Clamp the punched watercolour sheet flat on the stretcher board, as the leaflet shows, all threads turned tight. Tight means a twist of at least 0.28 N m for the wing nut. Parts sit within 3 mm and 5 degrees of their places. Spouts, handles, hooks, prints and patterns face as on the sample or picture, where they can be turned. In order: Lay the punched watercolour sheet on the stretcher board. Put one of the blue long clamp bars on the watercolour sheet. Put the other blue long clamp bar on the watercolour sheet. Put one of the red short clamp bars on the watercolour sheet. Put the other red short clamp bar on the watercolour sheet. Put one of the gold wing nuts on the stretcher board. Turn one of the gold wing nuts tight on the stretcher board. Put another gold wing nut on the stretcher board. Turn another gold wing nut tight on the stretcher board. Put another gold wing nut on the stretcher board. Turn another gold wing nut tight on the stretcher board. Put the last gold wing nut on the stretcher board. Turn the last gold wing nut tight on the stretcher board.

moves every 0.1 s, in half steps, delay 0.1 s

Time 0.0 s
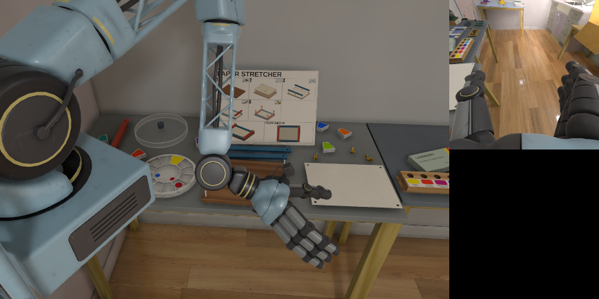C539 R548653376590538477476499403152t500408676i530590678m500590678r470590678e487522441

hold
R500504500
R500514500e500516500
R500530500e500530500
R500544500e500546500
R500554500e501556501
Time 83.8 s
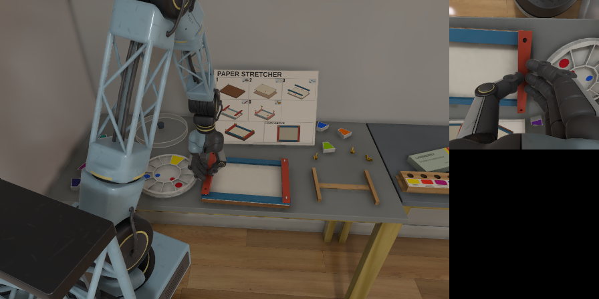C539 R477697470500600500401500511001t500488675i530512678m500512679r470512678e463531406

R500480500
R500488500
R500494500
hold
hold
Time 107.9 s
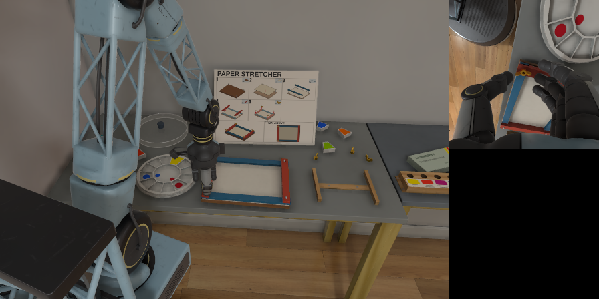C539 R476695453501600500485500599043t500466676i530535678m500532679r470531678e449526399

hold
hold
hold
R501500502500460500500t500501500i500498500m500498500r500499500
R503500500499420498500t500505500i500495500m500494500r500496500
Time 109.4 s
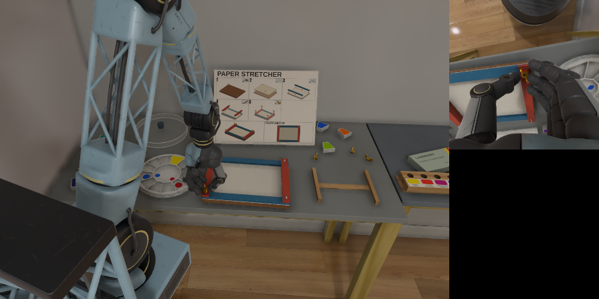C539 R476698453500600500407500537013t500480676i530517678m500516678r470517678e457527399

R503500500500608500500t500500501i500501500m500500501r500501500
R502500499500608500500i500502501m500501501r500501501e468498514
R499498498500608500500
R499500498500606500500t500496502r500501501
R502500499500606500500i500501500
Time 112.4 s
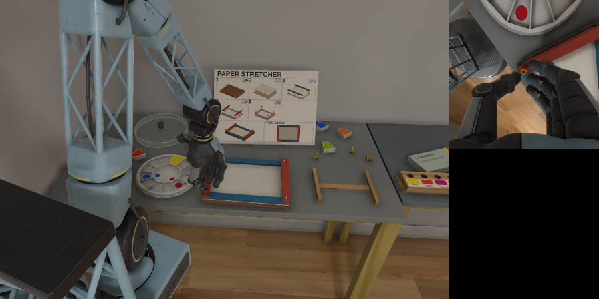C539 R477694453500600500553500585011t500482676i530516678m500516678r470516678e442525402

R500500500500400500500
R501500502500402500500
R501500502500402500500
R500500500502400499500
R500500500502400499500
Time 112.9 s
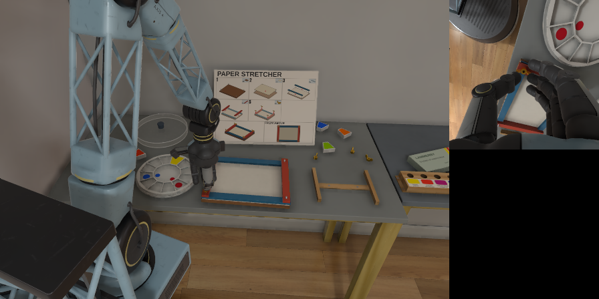C539 R477694453500600500469500595011t500482676i530516678m500516678r470516678e448525399

R500500500500400500500
R500502500500412500500
R500518500500462500500e508508517
R500530500500518500500
R498524501500566500500
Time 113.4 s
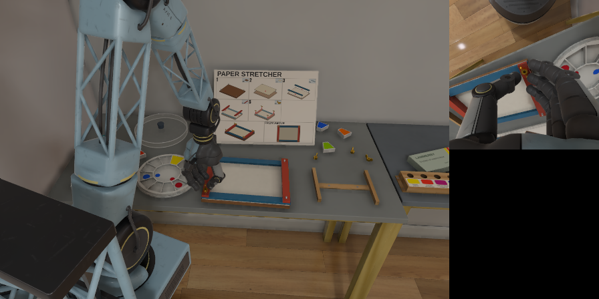C539 R477695453500600501413500550011t500482676i530516678m500516678r470516678e452526398

R500508500500592500500
R500500497500604500500
R500502500500606500500m500499499
R500500500500606500500
R500500500500604500500
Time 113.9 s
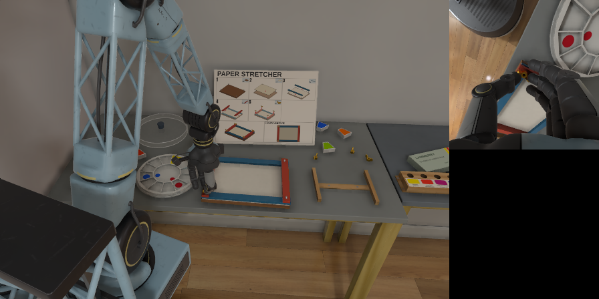C539 R477698453500600500471500596012t500482676i530516678m500517678r470516678e448527404

R500500500500604500500t500500499m500498499
R500500500501604502500
R499500498501606502500e468504517
R500500500500606500500m500499500
R498500501498604501500
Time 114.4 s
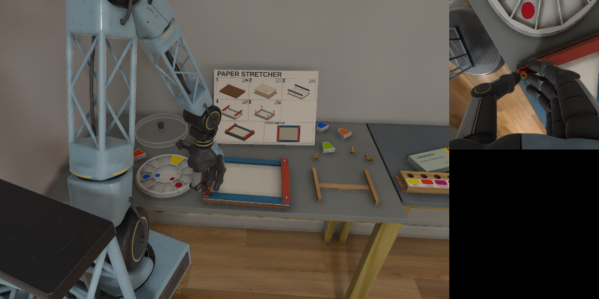C539 R477698452500600501560500580012t500481676i530516678m500516678r470516678e441528407

R499500498498604501500
R500500500500604500500t500501500
R498500501500604500500
R500500500500606500500
R500500500498606501500
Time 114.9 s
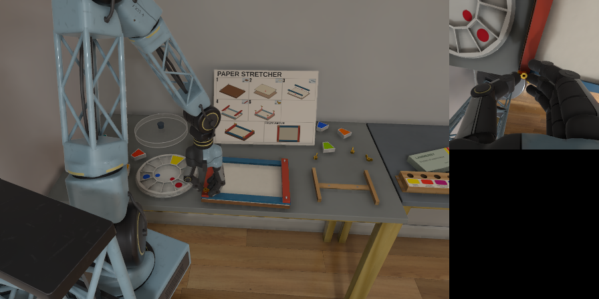C539 R476698452500600500600500500012t500481676i530516678m500516678r470516678e432529412

R498500501498604501500e454514525
R498500501500594500500t500502500
R500500500500560500500
hold
Rm500499500
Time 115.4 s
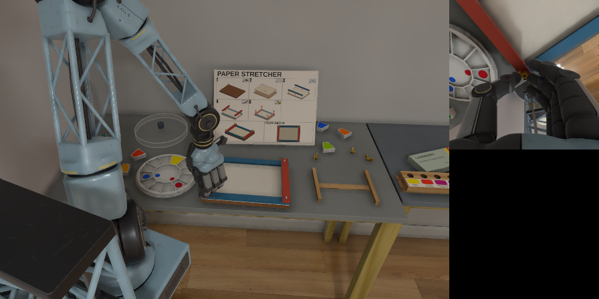C539 R476698452500600500569500427011t500482676i530516678m500517678r470516678e423532416

hold
R500498500499496498500
R502482499500482500500
R500470497500462500500t500501499
R500476497500432500500
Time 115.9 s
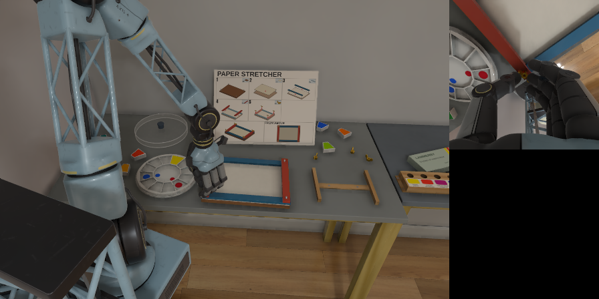C539 R476697452500600500571500430011t500482676i530516678m500516678r470516678e423531415

R500492497500408500500t500499500
R500500500500396500500
R502500499502396499500
R500498500502396499500
R500500500500396500500
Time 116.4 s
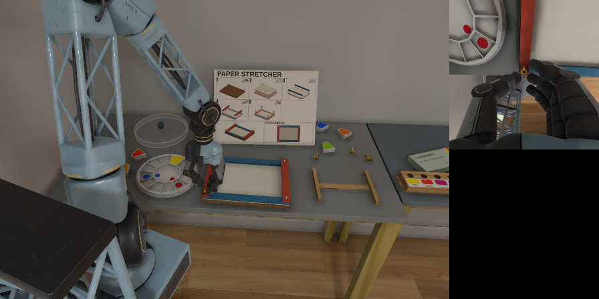C539 R477694452500600500600500499011t500482676i530516678m500516678r470516678e431527407

R501498502500394500500
R501500502500396500500
R501500502500398500500
R502500499500400500500
R500500500500400500500
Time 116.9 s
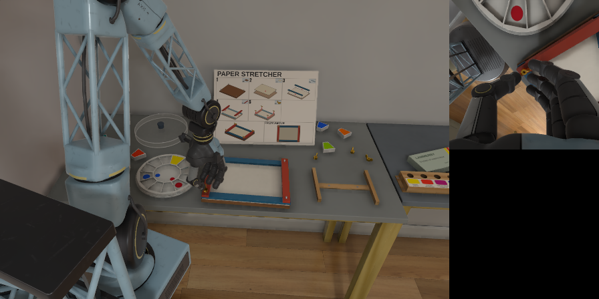C539 R477694452500600500554500584011t500482676i530516678m500516678r470516678e440526403

R500500500500400500500
R500500500500400500500
R500500500500400500500e516498491
R500500500500400500500
R498500501500400500500
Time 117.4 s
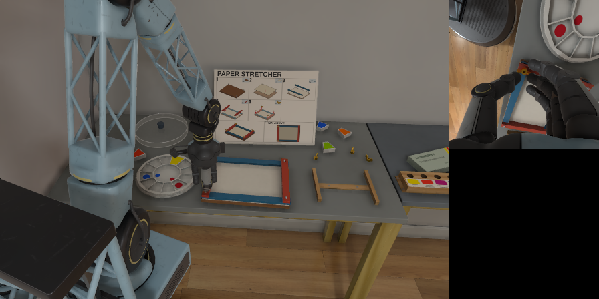C539 R477694452500600500477500597011t500482676i530516678m500516678r470516678e444525401

R500498500500400500500
R500498500500402500500
R500510500500436500500
R501528502500490500500
R500530500500544500500
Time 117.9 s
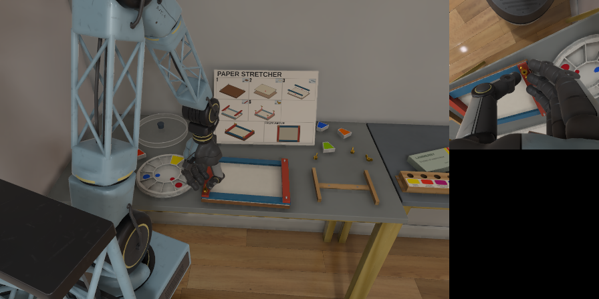C539 R476694453500600500414500550011t500482676i530516678m500516678r470516678e449525399

R500516500500580500500
R500502500501600502500
R502500499501606502500e471500514
R502500499500606500500
R499500498500604500500
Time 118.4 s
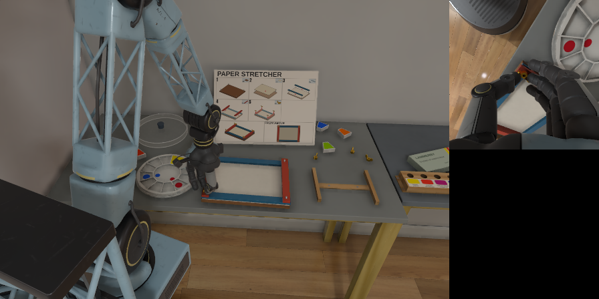C539 R477698452499600500463500593012t500482676i530516678m500517678r470516678e446527405

R500500500500604500500
R502500499500606500500
R500500500500606500500
R500500500500604500500
R502500499498604501500m500499499
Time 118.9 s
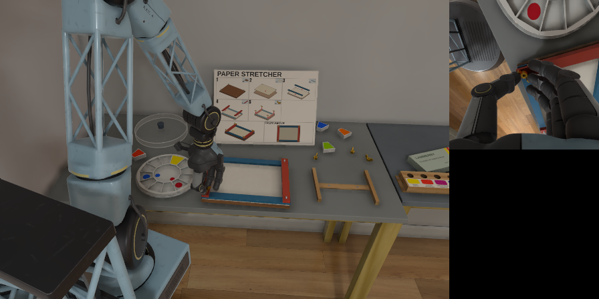C539 R477698452500600500552500585012t500481676i530516678m500517678r470516678e439528408

R499500498498606501500t500501500e461508522
R499500498500606500500
R499500498500604500500
R499500498500604500500
R500500500498604501500t500501499m500498500e454514525
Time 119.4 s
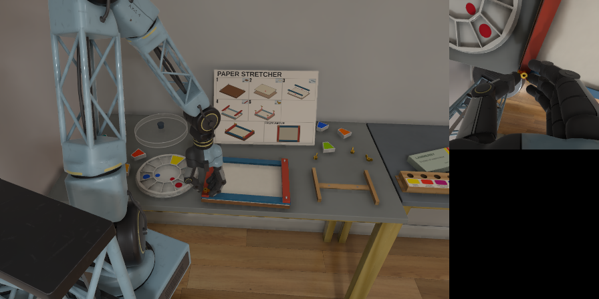C539 R477698452500600500600500509012t500481676i530516678m500517678r470516678e430530413

R500500500498598501500
R500502500500586500500
R500500500500574500500
R500486500500538500500e495494486
R500470500500492500500t500502500e513478460
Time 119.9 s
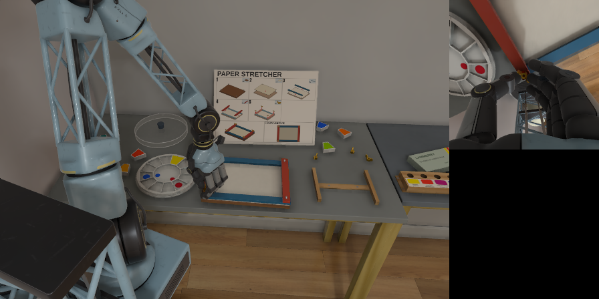C539 R477698452500600501575500433012t500481676i530516678m500516678r470516678e420533418

R502472499500444500500t500501500m500498499e525474454
R499486498499414498500m500500499e533482468
R501500502499398498500t500499500m500501500e538488477
R502500499500394500500
R502500499500394500500
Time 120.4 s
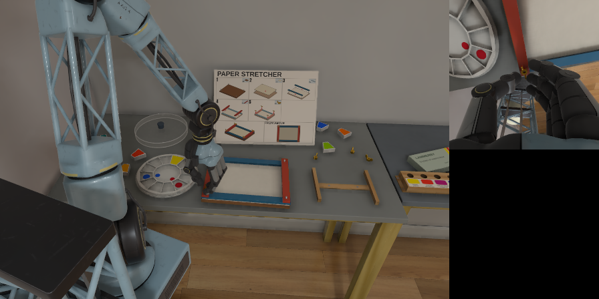C539 R477694452500600500599500484010t500482676i530516678m500516678r470516678e429528409

R501498502502396499500
R500498500500396500500
R500500500500396500500
R501500502500394500500
R501500502500394500500
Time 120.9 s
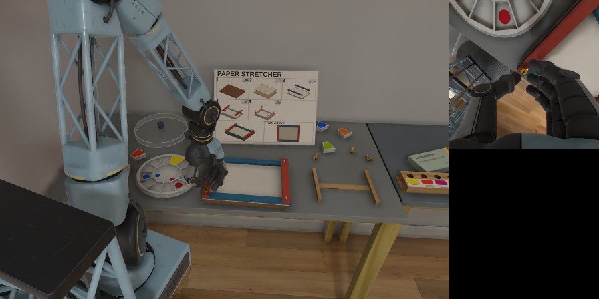C539 R477694452501600500572500570011t500481676i530516678m500516678r470516678e437526404

R500498500500398500500
R500500500500400500500
R500500500500400500500
R500500500500400500500
R500500500500400500500
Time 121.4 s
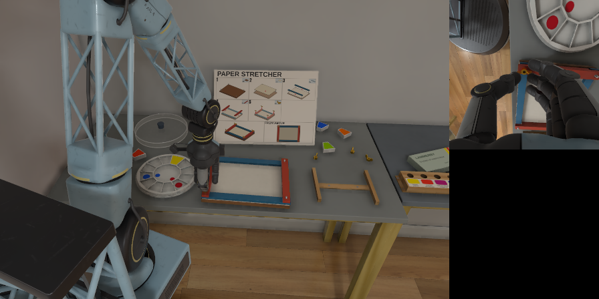C539 R477694452501600500498500600011t500481676i530516678m500516678r470516678e442526402

R500500500500400500500
R501500502500400500500e515500494
R500500500500400500500
R498506501500426500500
R500522500500478500500
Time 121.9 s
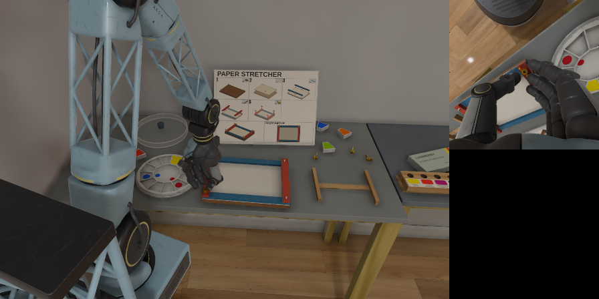C539 R476694453500600500421500561011t500481676i530516678m500516678r470516678e447525399

R500530500500534500500
R500520500500576500500
R500504500500598500500
R502500499501604502500
R502502499501606502500m500499500
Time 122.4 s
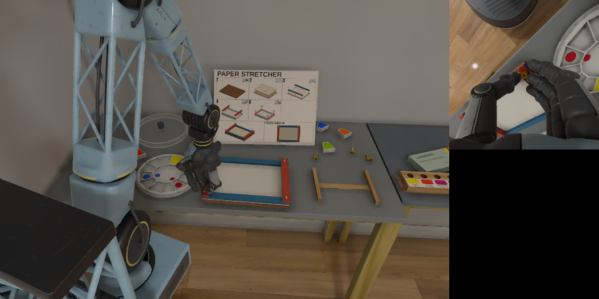C539 R476698453500600500443500582012t500481676i530516678m500517678r470516678e447527404

R502500499500606500500t500501500e468502517
R499500498498606501500
R500500500500604500500
R502500499500604500500m500498499
R500500500500604500500
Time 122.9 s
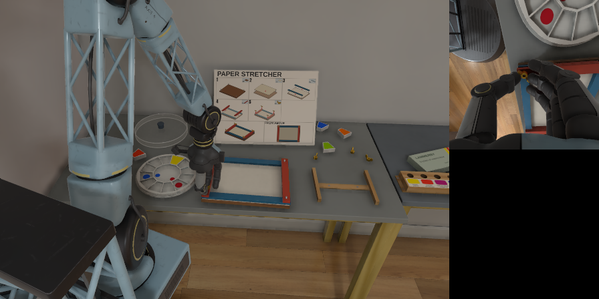C539 R477698452500600500532500595012t500481676i530516678m500517678r470516678e440528408

R500502500498606501500e463508520
R499500498498606501500
R499500498500604500500
R499500498500604500500m500498500
R500500500500604500500e456512525
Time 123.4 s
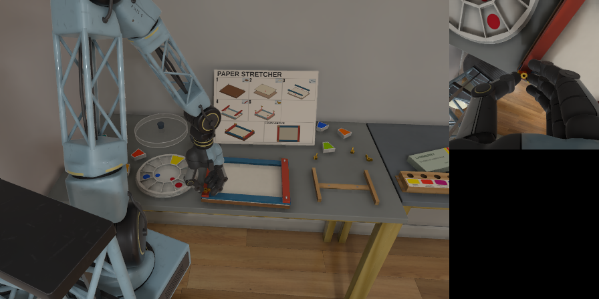C539 R477698452500600500595500531012t500481676i530516678m500517678r470516678e431530412

R500500500498606501500
R500500500500600500500
R500500500500588500500t500501500m500498499
R500500500500578500500e480508510
R498500501498556501500
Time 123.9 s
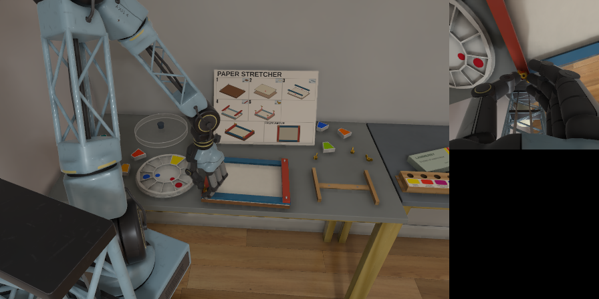C539 R477698452500600501584500446011t500481676i530516678m500516678r470516678e421533418

R500500500500528500500
hold
hold
R500498500500496500500
R500484500500482500500e514486475
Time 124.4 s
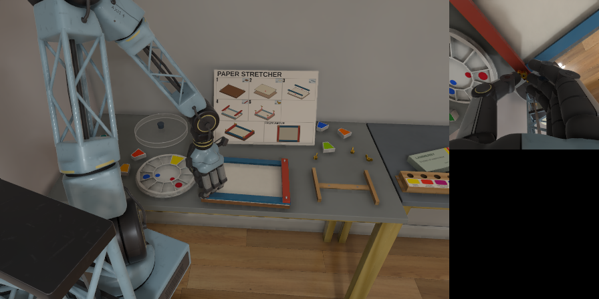C539 R477698452500600501567500426011t500482676i530516678m500516678r470516678e419533419

R500470500500464500500e528472451
R502474499500436500500e540472450
R502488499500410500500m500501500
R501500502500398500500
R502500499500394500500
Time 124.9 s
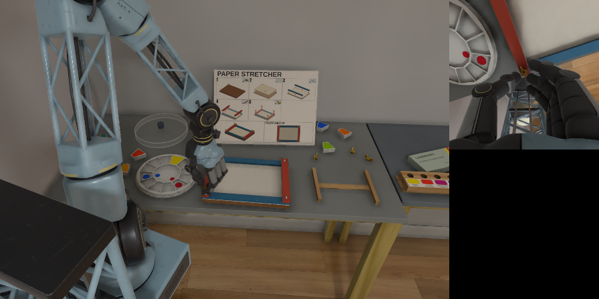C539 R476694452500600500592500461009t500482676i530516678m500515678r470516678e427528410

R502500499502394499500
R500500500502396499500
R500498500500396500500
R501498502500396500500
R501500502500396500500
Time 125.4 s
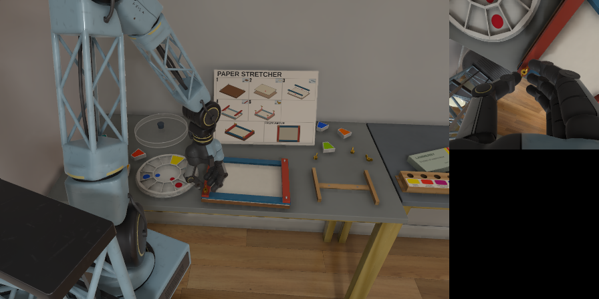C539 R477694452500600500586500551011t500482676i530516678m500516678r470516678e436526405

R500500500500396500500
R500500500500396500500
R500500500502398499500
R500500500502400499500
R500500500500400500500
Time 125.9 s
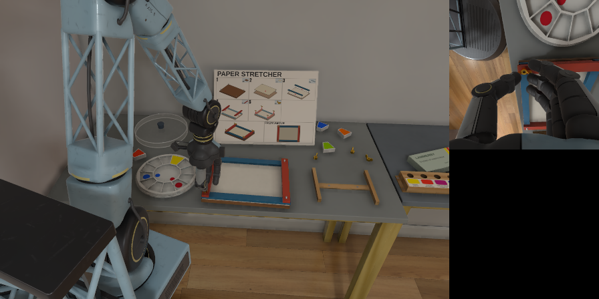C539 R477694452500600500512500599011t500482676i530516678m500516678r470516678e442526402

R501500502500400500500
R501500502500400500500
R500498500500402500500
R499498498499402498500
R500510500500436500500e509504506
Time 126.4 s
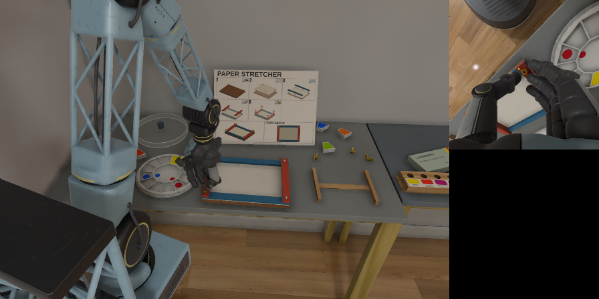C539 R476694453500600500430500572011t500482676i530516678m500516678r470516678e448525399

R500528500500488500500e506510528
R500530500500544500500
R500516500500582500500
R500502500500600500500
R500500500500606500500
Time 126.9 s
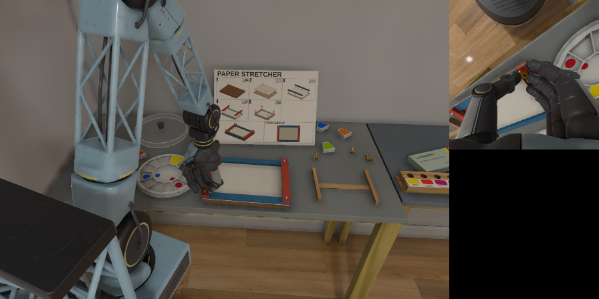C539 R476698453500600500431500573011t500482676i530516678m500516678r470516678e449527404

R500500500500606500500m500499500
R502500499500606500500
R502500499500604500500t500499500e468504517
R500500500500604500500m500499500
R499500498500604500500
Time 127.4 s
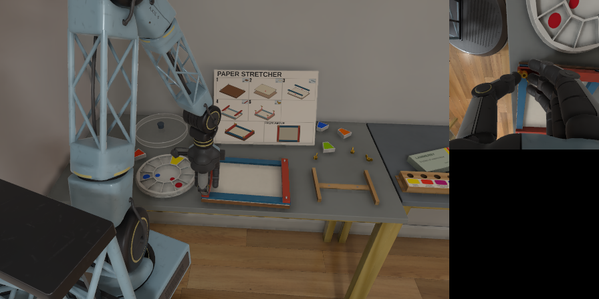C539 R477698452500600500526500596012t500482676i530516678m500516678r470516678e440528408

R500500497500606500500t500501500
R499500498500606500500
R499500498500604500500m500499500e463508520
R500502500500604500500
R500502500500604500500m500498500
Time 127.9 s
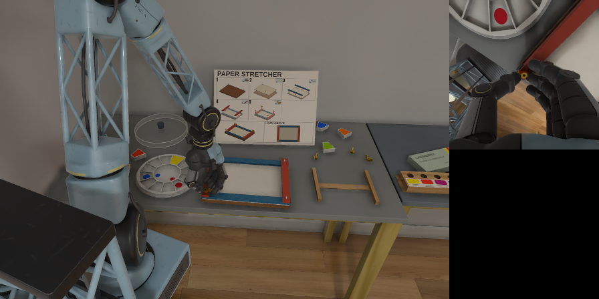C539 R477698452500600500589500545012t500482676i530516678m500517678r470516678e434529411

R500500500498606501500
R500500500498606501500t500501499
R500502500500598500500e457516522
R499502498500586500500
R500498500500574500500m500499499
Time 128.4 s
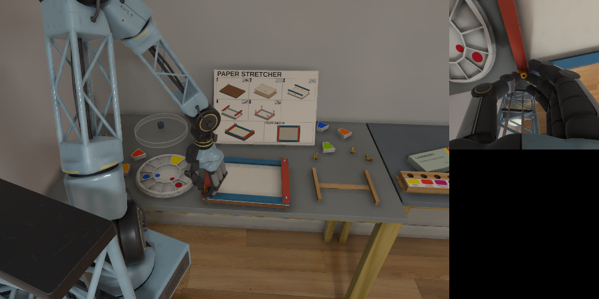C539 R477698452500600500590500456011t500481676i530516678m500516679r470516678e424532417

R500486500500536500500e496492488
R500472500500490500500e514478459
R502472499500446500500e528474454
R500486500500414500500e532482466
R500498500500398500500t500500501m500501500
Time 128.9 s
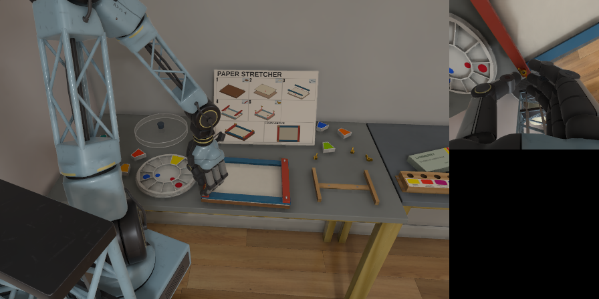C539 R477694452500600500582500442010t500482675i530516678m500515678r470516678e423530412

R502500499502394499500
R502500499502394499500
R501500502500396500500
R501500502500396500500
R501498502500396500500
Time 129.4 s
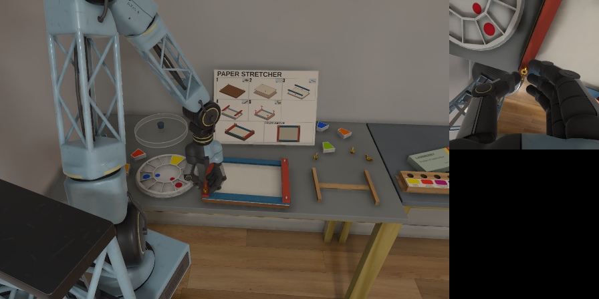C539 R477694452500600500592500539011t500482676i530516678m500516678r470516678e434527406

R500498500502394499500
R500500500500394500500
R500500500500398500500
R500500500500400500500
R500500500500400500500
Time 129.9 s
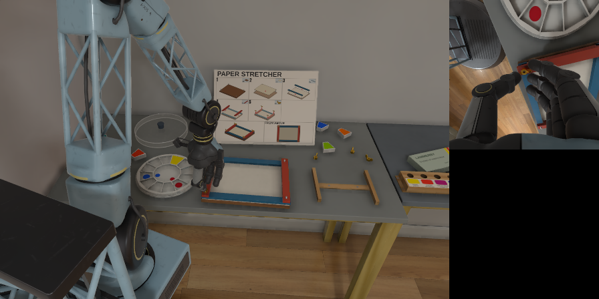C539 R477694452500600500533500594011t500482676i530516678m500516678r470516678e440526403

R500500500500400500500
R501500502500400500500
R500500500500400500500
R500500500500400500500
R500500500500400500500
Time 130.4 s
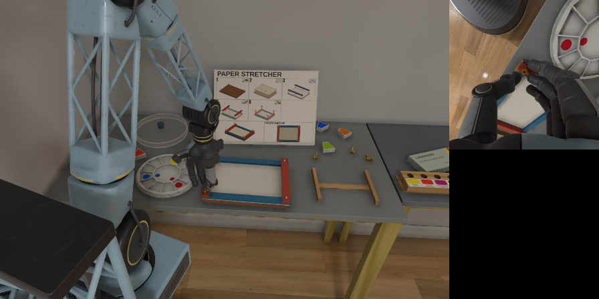C539 R476694453500600500447500585011t500482676i530516678m500516678r470516678e446525400

R500506500500426500500
R500522500500478500500e507508522
R500530500500534500500
R498520501500576500500
R500506500500598500500
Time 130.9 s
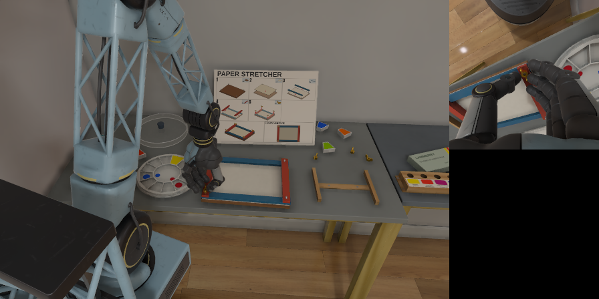C539 R476698453500600500419500558011t500482676i530516678m500516678r470516678e449527403

R502500499500604500500
R502500499500606500500t500500499m500499500
R500500500500606500500
R499500498500606500500e466504515
R500500500500604500500m500498500
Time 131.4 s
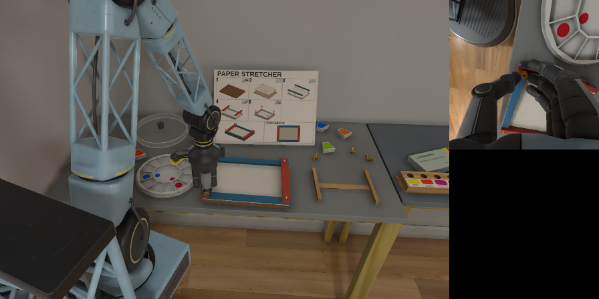C539 R476699452500600500505500600012t500481676i530516678m500517678r470516678e442528408

R500500500500604500500
R502500499500604500500
R499500498500604500500e464506519
R499500498500606500500
R499500498500606500500
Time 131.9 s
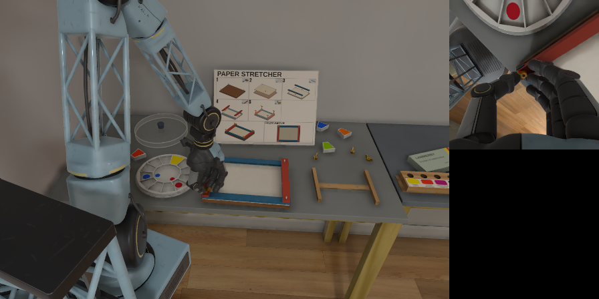C539 R477698452500600500583500556012t500481676i530516678m500516678r470516678e433529412

R499502498498604501500t500502500
R499502498498604501500e457514522
R500500500500604500500
R500500500500600500500
R500500500500588500500
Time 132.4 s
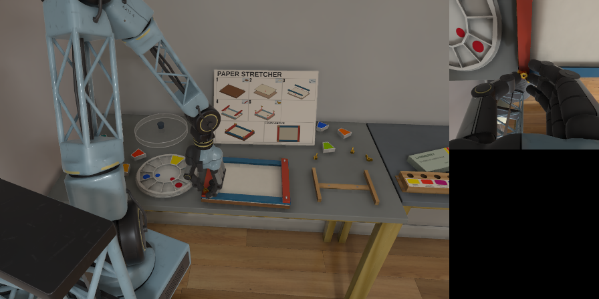C539 R477699452500600500597500476011t500482676i530516678m500516678r470516678e425532416

R500502500500580500500m500498499e478508514
R500500500500556500500
R500500500500528500500
hold
hold
